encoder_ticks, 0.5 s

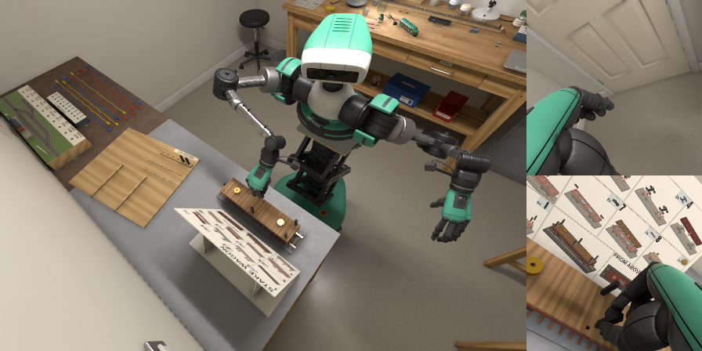R joints 119 26 -103 110 68 -77 88, 502 5 982, 1 0 -100, 100 0 1, 0, tips 15 36 124, 16 55 126, 7 43 71, -10 40 62, -21 39 56. L joints 136 138 -86 131 78 -94 12, 240 539 1029, 0 0 -100, -90 -43 1, 96, tips 15 12 123, 21 -106 124, 4 -106 125, -13 -107 122, -28 -104 102. Torso joints 219. Base. Camera 824 348 1826, -39 -39 -84, -65 76 -5
3403,2347,874,3301,2819,1176,3051,0,15,36,124,16,55,126,7,43,71,-10,40,62,-21,39,56,3591,3623,1070,3538,2930,982,2189,96,15,12,123,21,-106,124,4,-106,125,-13,-107,122,-28,-104,102,219,0,0,2048

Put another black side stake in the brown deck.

3389,2335,857,3310,2778,1166,3099,0,16,47,120,18,43,122,6,44,65,-9,41,57,-21,40,52,3591,3623,1071,3538,2930,982,2189,96,15,12,123,21,-106,124,4,-106,125,-13,-107,122,-28,-104,102,219,0,0,2048
